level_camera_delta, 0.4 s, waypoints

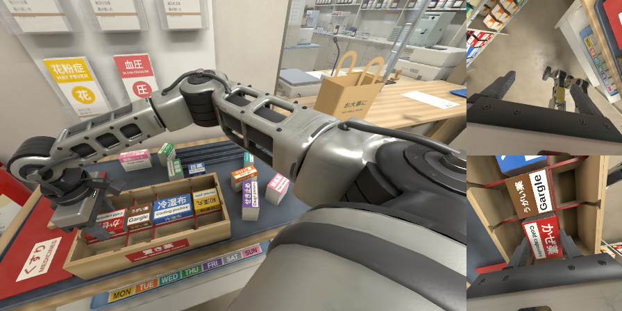R -309 394 207, 1 100 1, 28 1 -96, 55. L -422 270 -163, 0 100 0, 56 0 83, 110. Base. Head -46 41. Camera 466, 0 65 76, 100 0 0

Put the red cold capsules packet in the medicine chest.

R499500500499499500511 L500500500
